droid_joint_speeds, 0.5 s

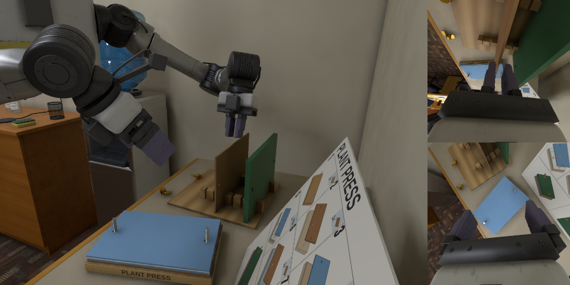R joints 62 17 -62 85 -97 73 -34, 560 45 245, -3 62 -78, 100 2 -2, 94. L joints 30 55 -29 109 72 -91 -33, 477 339 190, 11 -25 -96, 92 39 0, 15. Torso joints 412. Base. Camera 959 -150 392, -72 62 -32, 65 76 0

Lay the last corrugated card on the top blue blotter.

[0.00, 0.00, 0.00, 0.00, 0.00, 0.00, 0.00, 0.00, -0.10, -0.04, -0.05, -0.08, -0.10, 0.14, -0.06, 0.84, 0.000, 0.000, 0.000, 0.000]
